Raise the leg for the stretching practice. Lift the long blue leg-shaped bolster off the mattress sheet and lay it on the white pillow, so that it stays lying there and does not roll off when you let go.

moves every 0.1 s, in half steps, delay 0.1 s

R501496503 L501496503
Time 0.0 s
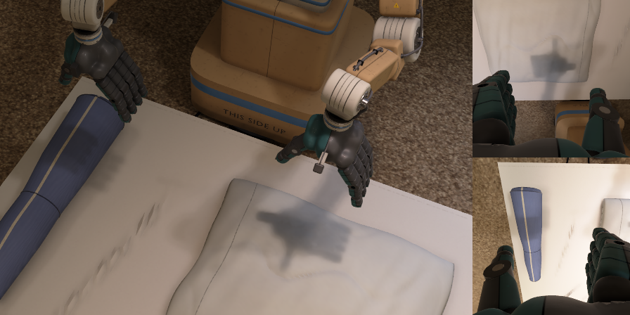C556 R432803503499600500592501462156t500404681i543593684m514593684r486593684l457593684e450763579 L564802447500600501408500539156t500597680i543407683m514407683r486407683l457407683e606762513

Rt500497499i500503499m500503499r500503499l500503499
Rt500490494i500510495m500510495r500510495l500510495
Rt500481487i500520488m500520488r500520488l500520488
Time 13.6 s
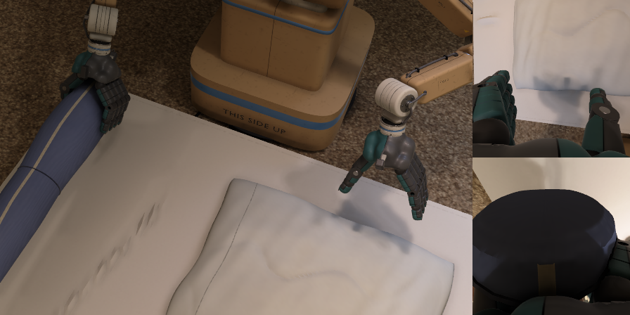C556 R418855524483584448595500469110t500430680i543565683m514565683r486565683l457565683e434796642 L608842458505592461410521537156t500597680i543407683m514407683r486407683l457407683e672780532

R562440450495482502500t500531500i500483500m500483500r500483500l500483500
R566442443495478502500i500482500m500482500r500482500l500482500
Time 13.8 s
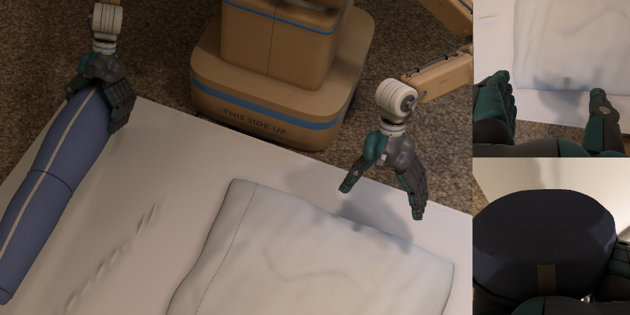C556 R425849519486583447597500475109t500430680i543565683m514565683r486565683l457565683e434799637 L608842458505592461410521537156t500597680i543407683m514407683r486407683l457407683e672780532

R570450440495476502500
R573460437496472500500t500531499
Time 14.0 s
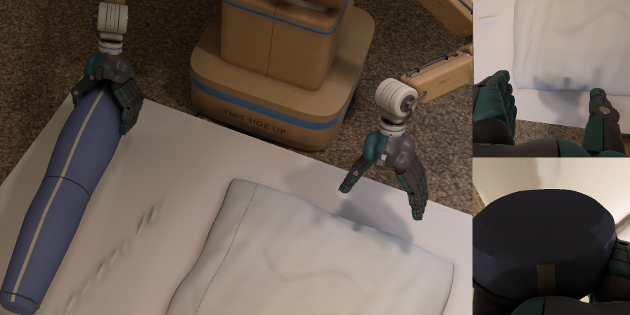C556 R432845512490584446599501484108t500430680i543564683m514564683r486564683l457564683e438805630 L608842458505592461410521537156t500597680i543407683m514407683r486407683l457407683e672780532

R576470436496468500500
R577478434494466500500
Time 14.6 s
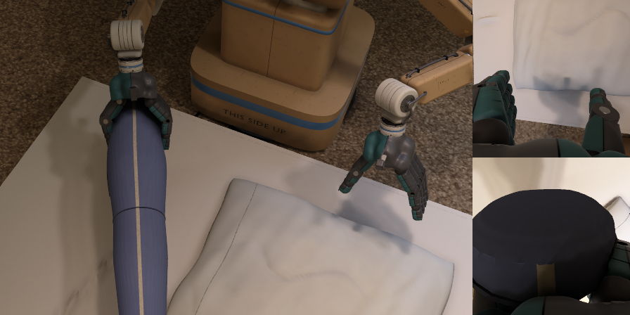C556 R457841491511584447597501522106t500431680i543564683m514564683r486564683l457564683e457819601 L608842458505592461410521537156t500597680i543407683m514407683r486407683l457407683e672780532

R572496439494464500500
R573496437494464498500
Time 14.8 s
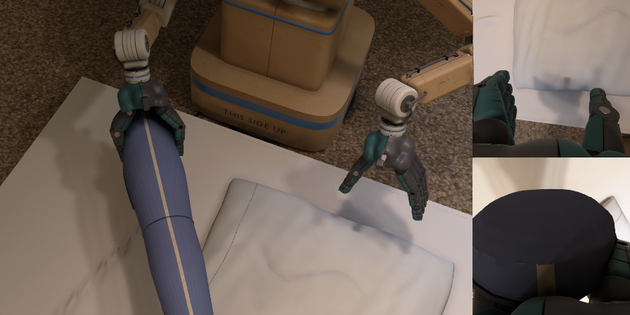C556 R466841484518584449593502536106t500431680i543563683m514563683r486563683l457563683e463821592 L608842458505592461410521537156t500597680i543407683m514407683r486407683l457407683e672780532

R573494437494466498500
R572494439494466498500
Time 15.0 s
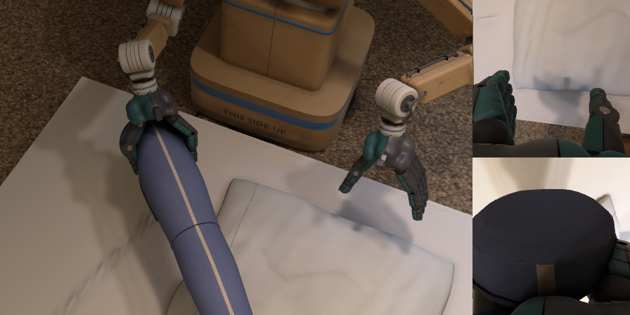C556 R474841477525584452588501548106t500431680i543563684m514563684r486563684l457563684e469820583 L608842458505592461410521537156t500597680i543407683m514407683r486407683l457407683e672780532

R574494440494464498500
R573494437494464498500
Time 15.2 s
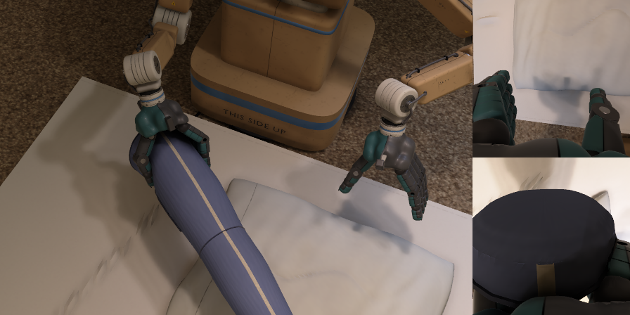C556 R482841470531584456581501559106t500431680i543563684m514563684r486563684l457563684e473819574 L608842458505592461410521537156t500597680i543407683m514407683r486407683l457407683e672780532

R573494437494466498500
R573494437494466498500
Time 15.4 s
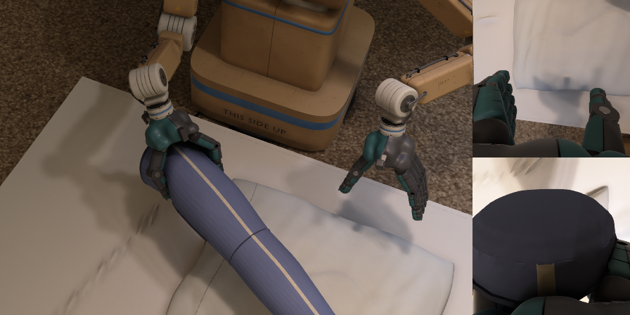C556 R490842463536584461572502570106t500431680i543563684m514563684r486563684l457563684e477816566 L608842458505592461410521537156t500597680i543407683m514407683r486407683l457407683e672780532

R573494437495466496500
R573498437495466496500
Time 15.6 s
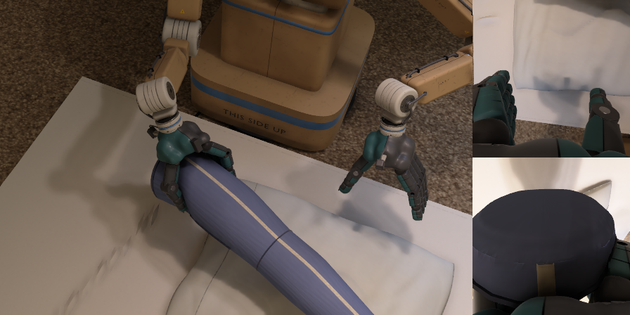C556 R498842456541585466562501578106t500431680i543563684m514563684r486563684l457563684e480812557 L608842458505592461410521537156t500597680i543407683m514407683r486407683l457407683e672780532

R572506439495466496500
R568526444495470496500
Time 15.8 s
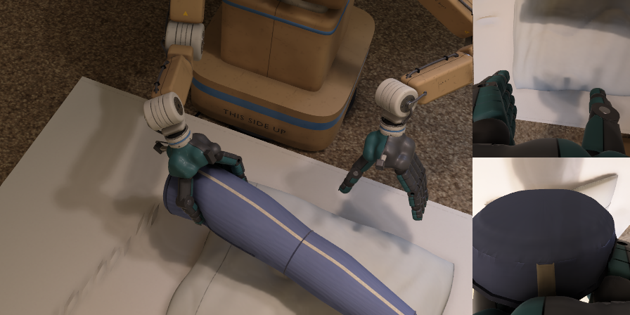C556 R506843449545585472551501586106t500431680i543563684m514563684r486563684l457563684e483806548 L608842458505592461410521537156t500597680i543407683m514407683r486407683l457407683e672780532

R560544453495476496500l500483500
R543556468495484496500
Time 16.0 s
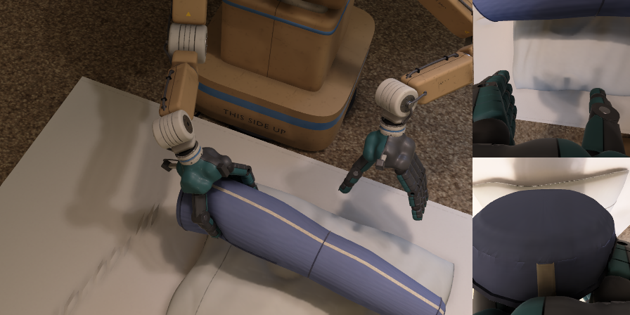C556 R514848444548585477542501591106t500431680i543563684m514563684r486563684l457563684e485801542 L608842458505592461410521537156t500597680i543407683m514407683r486407683l457407683e672780532

R526554483495492496500
R511546494
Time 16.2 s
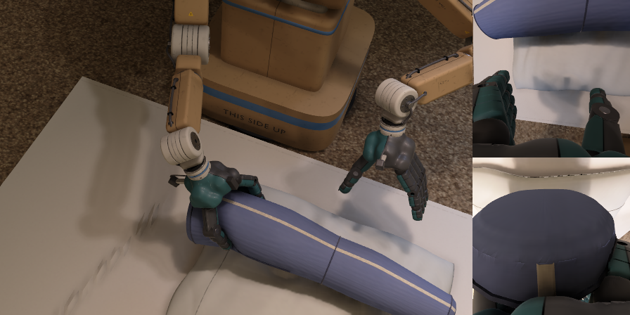C556 R517855441549585479537501593106t500431680i543563684m514563684r486563684l457563684e487798539 L608842458505592461410521537156t500597680i543407683m514407683r486407683l457407683e672780532

R505536498
R503526499
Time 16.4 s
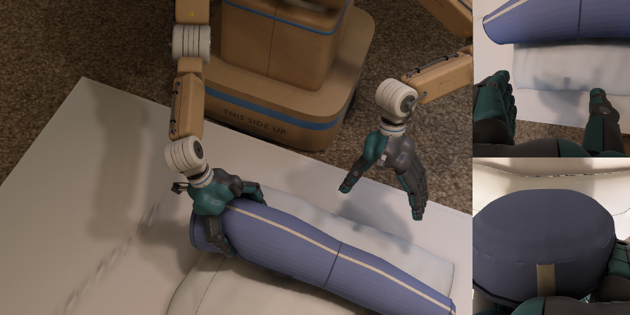C556 R518860441549585479538502593106t500431680i543563684m514563684r486563684l457563684e487797538 L608842458505592461410521537156t500597680i543407683m514407683r486407683l457407683e672780532

R504518502
hold
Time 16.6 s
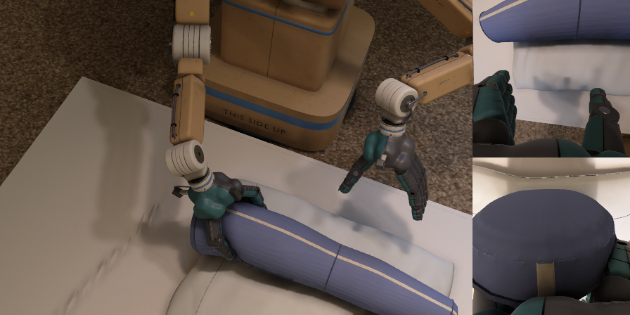C556 R518862440549585478538502592106t500431680i543563684m514563684r486563684l457563684e487797538 L608842458505592461410521537156t500597680i543407683m514407683r486407683l457407683e672780532

Rr500483500
R498494504498500495500i500483500
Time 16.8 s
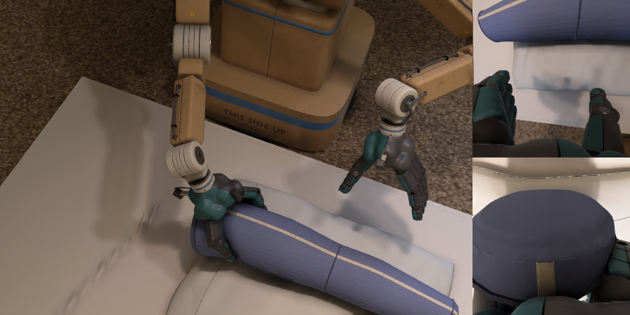C556 R518863441549584478538502592106t500431680i543563684m514563684r486563684l457563684e487797538 L608842458505592461410521537156t500597680i543407683m514407683r486407683l457407683e672780532

R498496504500500494500
R499494502t500531499
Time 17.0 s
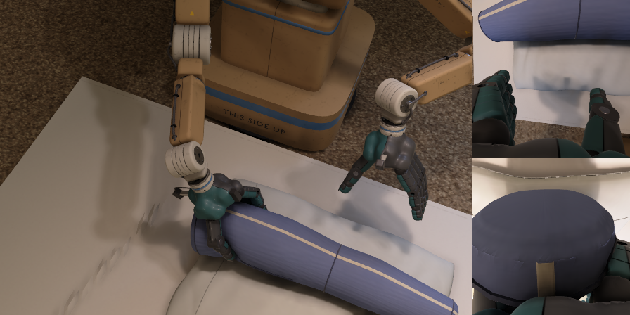C556 R518863441550584478538501592106t500431680i543563684m514563684r486563684l457563684e487797538 L608842458505592461410521537156t500597680i543407683m514407683r486407683l457407683e672780532

hold
R498492504498500495500
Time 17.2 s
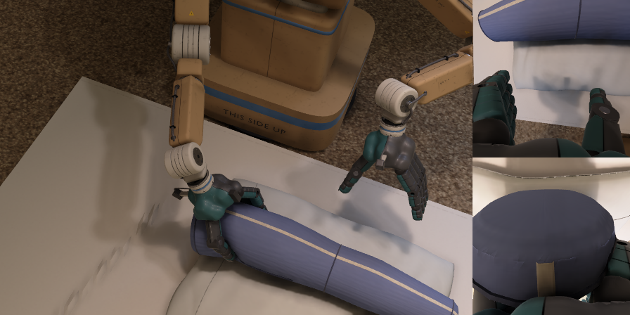C556 R518863441550584479538501592105t500431680i543563684m514563684r486563684l457563684e487797537 L608842458505592461410521537156t500597680i543407683m514407683r486407683l457407683e672780532

Rm500483499
R501494503
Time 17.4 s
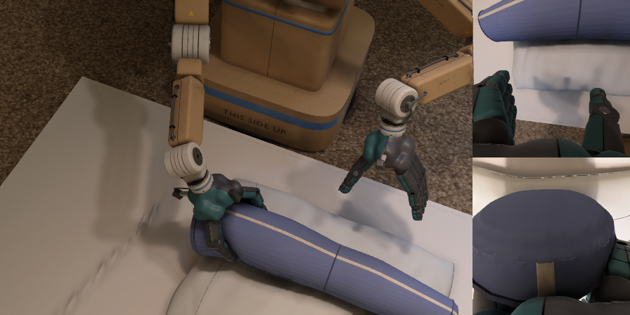C556 R518863441550584479538500592105t500432680i543563684m514563684r486563684l457563684e486797538 L608842458505592461410521537156t500597680i543407683m514407683r486407683l457407683e672780532

R501494503498500495500
hold
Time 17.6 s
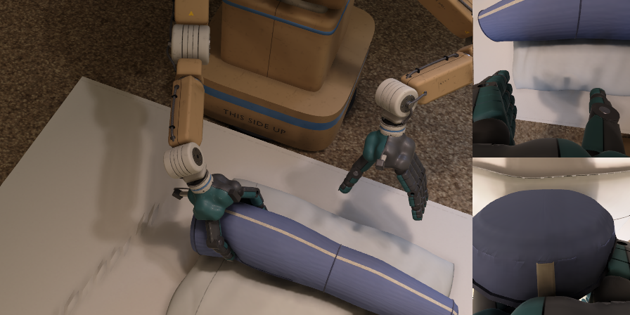C556 R518863441550584479538500592105t500432680i543563684m514563684r486563684l457563684e486797538 L608842458505592461410521537156t500597680i543407683m514407683r486407683l457407683e672780532

hold
hold
R501494503501500498500t500525500i500488500m500488500r500488500l500488500
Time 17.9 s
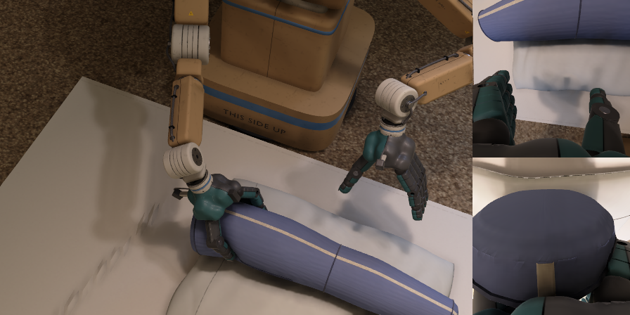C556 R518863441551584479538500592105t500432680i543563684m514563684r486563684l457563684e486797538 L608842458505592461410521537156t500597680i543407683m514407683r486407683l457407683e672780532

Rt500495502i500515500m500515500r500515500l500515500
R501494503499500497500t500462491i500540492m500540492r500540492l500540492
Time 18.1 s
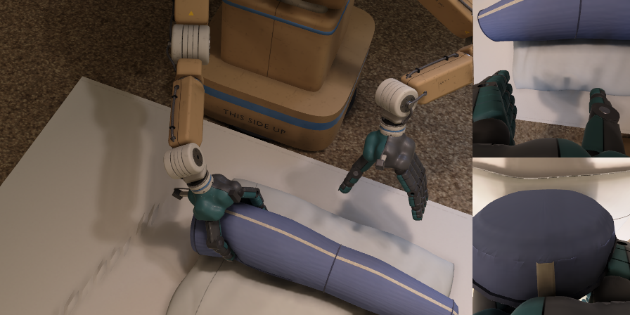C556 R518863441550584480538500592114t500427680i543568684m514568684r486568684l457568684e487796537 L608842458505592461410521537156t500597680i543407683m514407683r486407683l457407683e672780532

Rt500449481i500545487m500545487r500545487l500545487
R500496504t500454477i500546479m500546479r500544481l500542482
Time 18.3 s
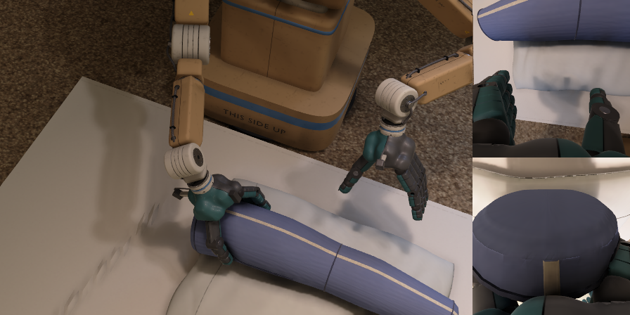C556 R519862441550584479539500592156t500403675i543597678m514597678r486597678l457597678e487796537 L608842458505592461410521537156t500597680i543407683m514407683r486407683l457407683e672780532

Rt500465477i500535479m500526486r500526487l500525487
Rt500485490i500525482m500512493r500512493
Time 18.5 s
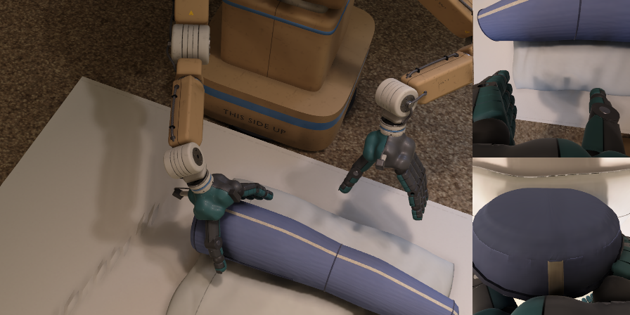C556 R518863441551584479538500592156t500379662i543620667m514620667r486620667l457620667e486796537 L608842458505592461410521537156t500597680i543407683m514407683r486407683l457407683e672780532

Rt500497497l500502499
Rt500501500
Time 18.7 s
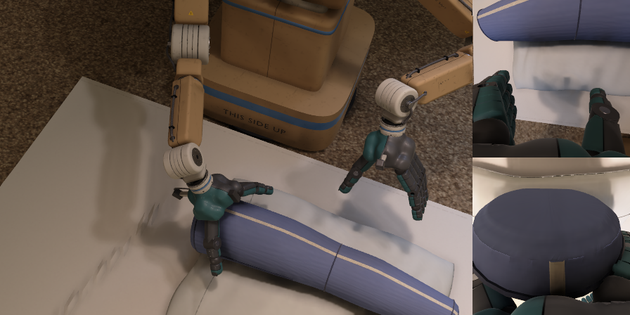C556 R518863441551584479538499592156t500375659i543623665m514623665r486623665l457623665e486796537 L608842458505592461410521537156t500597680i543407683m514407683r486407683l457407683e672780532

Rt500502501
Rm500498501r500498501
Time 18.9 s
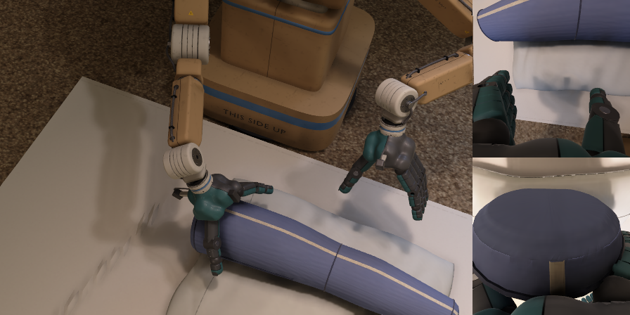C556 R518863441551584479538499592156t500378662i543624664m514624664r486624664l457624664e486796537 L608842458505592461410521537156t500597680i543407683m514407683r486407683l457407683e672780532

hold
Ri500510491
R498494504
R494484504
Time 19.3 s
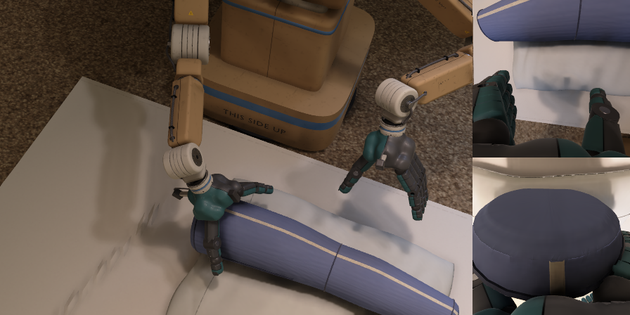C556 R518862441551584479538499592156t500378662i543623665m514623665r486623665l457623665e486796537 L608842458505592461410521537156t500597680i543407683m514407683r486407683l457407683e672780532

R489474506i500510491
R481460510
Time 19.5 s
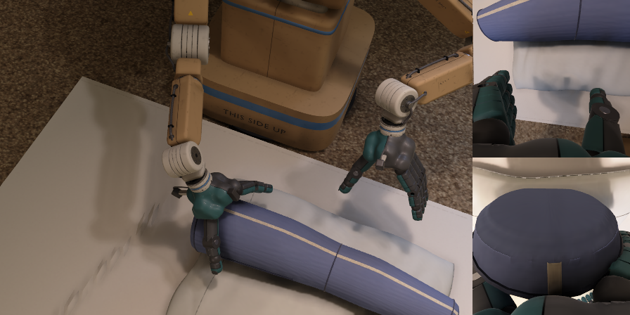C556 R517860441551584479538500592156t500378662i543623665m514623665r486623665l457623665e486797538 L608842458505592461410521537156t500597680i543407683m514407683r486407683l457407683e672780532

R475446514i500502498
R471434514i500499500
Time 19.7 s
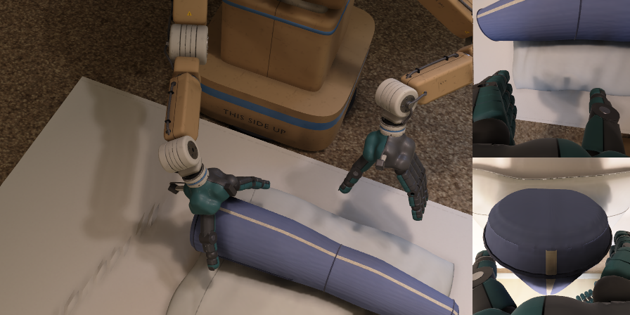C556 R514855442551584479539500592156t500378662i543623665m514623665r486623665l457623665e484799540 L608842458505592461410521537156t500597680i543407683m514407683r486407683l457407683e672780532

R466426514
R464422515
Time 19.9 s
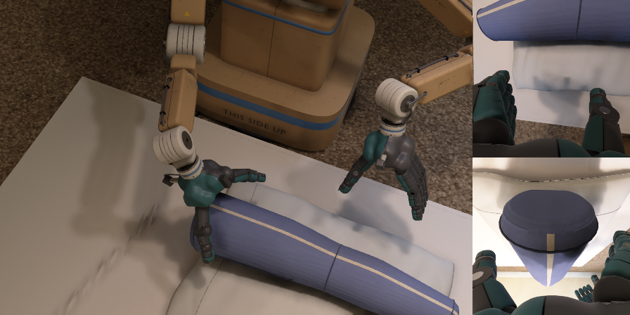C556 R511847444551583479539500592156t500378662i543621666m514621666r486621666l457621666e482800541 L608842458505592461410521537156t500597680i543407683m514407683r486407683l457407683e672780532

R463422517i500501500
R464422515i500501500
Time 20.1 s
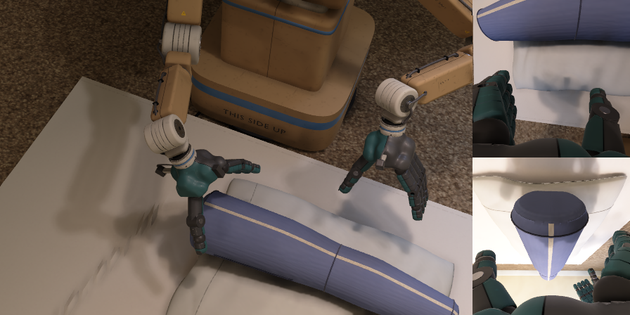C556 R507839446551584479539500592156t500378662i543621666m514621666r486621666l457621666e479800541 L608842458505592461410521537156t500597680i543407683m514407683r486407683l457407683e672780532

R466428514
R471438512
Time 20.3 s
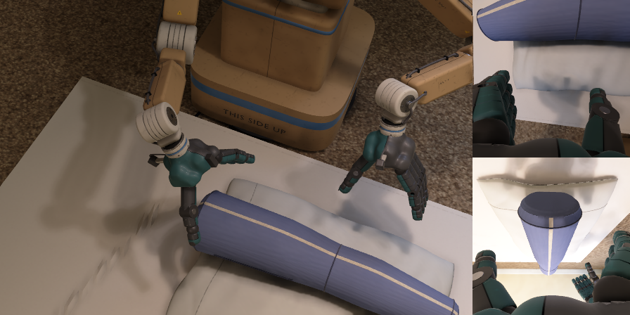C556 R503832447551584479539500592156t500378662i543622665m514622665r486622665l457622665e476799541 L608842458505592461410521537156t500597680i543407683m514407683r486407683l457407683e672780532

R478452511
R484464507
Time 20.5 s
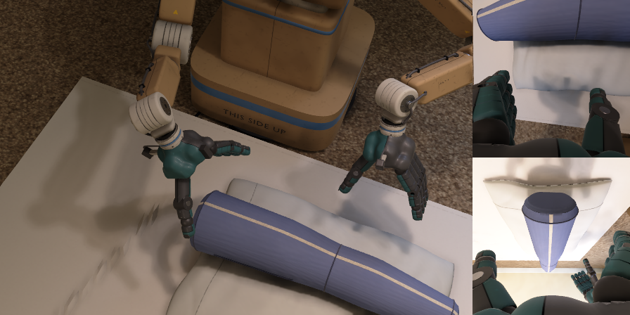C556 R500827448551584479539500592156t500378662i543622665m514622665r486622665l457622665e473798541 L608842458505592461410521537156t500597680i543407683m514407683r486407683l457407683e672780532

R491476505
hold
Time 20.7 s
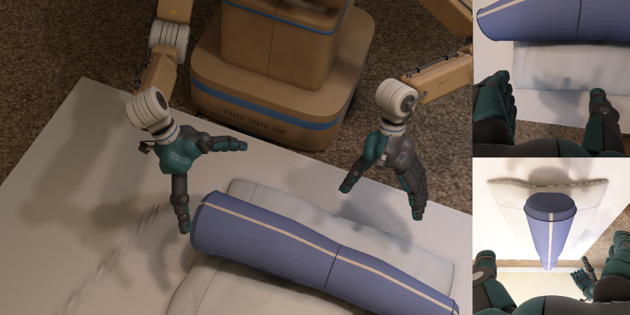C556 R499824449551583479539500592156t500378662i543622665m514622665r486622665l457622665e472797540 L608842458505592461410521537156t500597680i543407683m514407683r486407683l457407683e672780532

hold
hold
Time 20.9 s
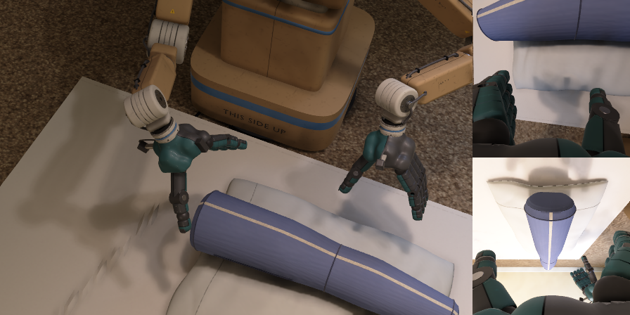C556 R499824449551583479539500592156t500378662i543622665m514622665r486622665l457622665e472797540 L608842458505592461410521537156t500597680i543407683m514407683r486407683l457407683e672780532

hold
hold
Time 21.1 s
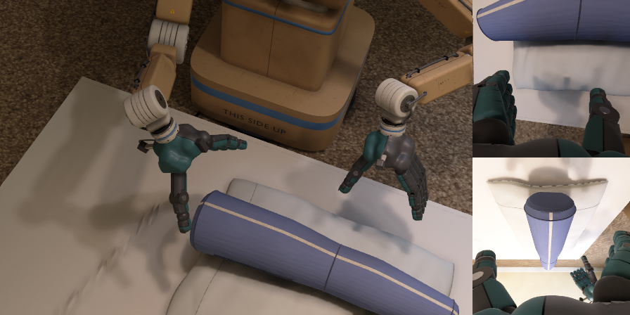C556 R499824449551583479538500592156t500378662i543622665m514622665r486622665l457622665e472797540 L608842458505592461410521537156t500597680i543407683m514407683r486407683l457407683e672780532

R499496502
hold
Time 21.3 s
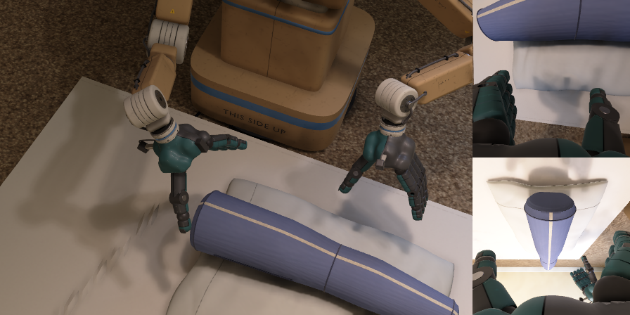C556 R499824449551583479538500592156t500378662i543622665m514622665r486622665l457622665e472797540 L608842458505592461410521537156t500597680i543407683m514407683r486407683l457407683e672780532

hold
hold
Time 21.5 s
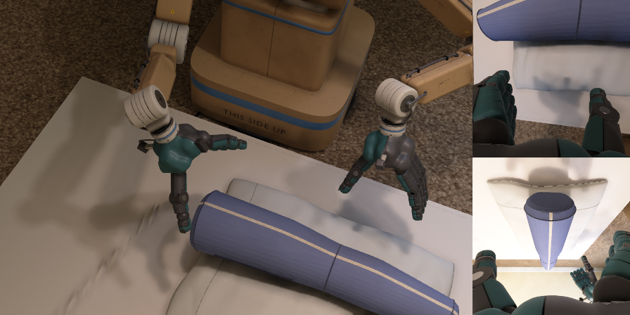C556 R499824449551583479538500592156t500378662i543622665m514622665r486622665l457622665e472797540 L608842458505592461410521537156t500597680i543407683m514407683r486407683l457407683e672780532

done
